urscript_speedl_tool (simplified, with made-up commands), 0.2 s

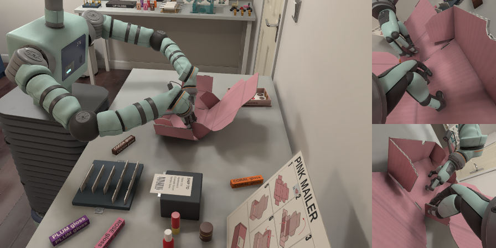R 25 672 954, 22 97 -5, 25 0 97, 0, tips 9 34 104, 17 43 105, 1 45 105. L 18 725 1066, 0 100 0, -13 0 99, 29, tips 13 -11 90, 13 -68 91, 5 -37 62. Base. Camera 726, 1 56 83, 100 -1 0

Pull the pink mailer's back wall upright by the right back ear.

right: speedl(in_tool([0.065, 0.003, 0.032, -0.01, -0.30, 0.00]), a=5)
right: rq_move(255)
right: set_thumb([0.000, 0.000, 0.000])
right: set_index([0.000, 0.000, 0.000])
right: set_middle([0.000, 0.000, 0.000])
left: speedl(in_tool([0.000, 0.000, 0.000, 0.00, 0.00, 0.00]), a=5)
left: rq_move(168)
left: set_thumb([0.000, 0.000, 0.000])
left: set_index([0.000, 0.000, 0.000])
left: set_middle([0.000, 0.000, 0.000])
set_base([0.000, 0.000, 0.00])
